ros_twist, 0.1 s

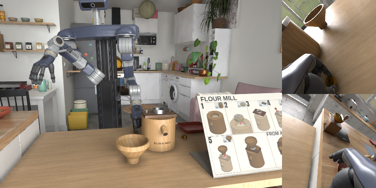R 442 -154 295, 4 0 -100, 100 1 4, 96, tips 15 -12 123, 21 106 124, 4 106 125, -13 107 122, -28 104 102. L 309 281 17, -1 1 -100, -93 -38 1, 10, tips 15 -30 124, 15 -65 125, 7 -45 63, -11 -43 56, -22 -42 51. Base. Camera 1319 508 401, -97 -19 -17, -19 98 0

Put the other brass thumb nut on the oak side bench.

right_twist: {linear: {x: 0.000, y: 0.000, z: 0.000}, angular: {x: 0.00, y: 0.00, z: 0.00}}
right_gripper: {position: 0.096}
right_thumb: {thumb_x: 0.000, thumb_y: 0.000, thumb_z: 0.000}
right_index: {index_x: 0.000, index_y: 0.000, index_z: 0.000}
right_middle: {middle_x: 0.000, middle_y: 0.000, middle_z: 0.000}
right_ring: {ring_x: 0.000, ring_y: 0.000, ring_z: 0.000}
right_little: {little_x: 0.000, little_y: 0.000, little_z: 0.000}
left_twist: {linear: {x: 0.000, y: 0.000, z: 0.000}, angular: {x: 0.00, y: 0.00, z: 0.00}}
left_gripper: {position: 0.000}
left_thumb: {thumb_x: -0.010, thumb_y: 0.060, thumb_z: 0.020}
left_index: {index_x: -0.010, index_y: -0.060, index_z: 0.020}
left_middle: {middle_x: 0.000, middle_y: 0.000, middle_z: 0.000}
left_ring: {ring_x: 0.000, ring_y: 0.000, ring_z: 0.000}
left_little: {little_x: 0.000, little_y: 0.000, little_z: 0.000}
cmd_vel: {linear: {x: 0.000, y: 0.000}, angular: {z: 0.00}}
